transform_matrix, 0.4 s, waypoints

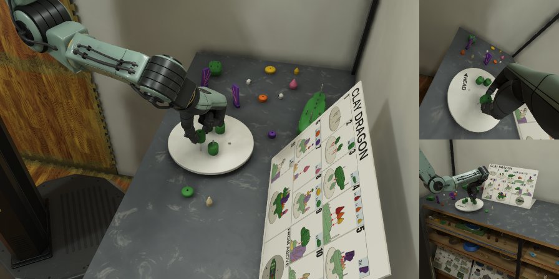R 459 -343 86, 0 0 -100, 85 52 0, 11, tips 20 34 148, 21 74 150, 8 54 76, -13 51 68. Base. Camera 251 -992 715, 24 68 -69, 94 -34 -1
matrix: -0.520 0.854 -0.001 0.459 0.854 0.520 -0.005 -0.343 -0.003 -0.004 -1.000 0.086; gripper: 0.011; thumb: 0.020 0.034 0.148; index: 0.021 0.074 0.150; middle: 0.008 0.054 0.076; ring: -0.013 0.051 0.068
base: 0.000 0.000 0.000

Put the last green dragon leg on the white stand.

matrix: -0.520 0.854 -0.001 0.459 0.854 0.520 -0.007 -0.344 -0.005 -0.005 -1.000 0.054; gripper: 0.000; thumb: 0.021 0.048 0.145; index: 0.023 0.060 0.146; ring: -0.013 0.050 0.068
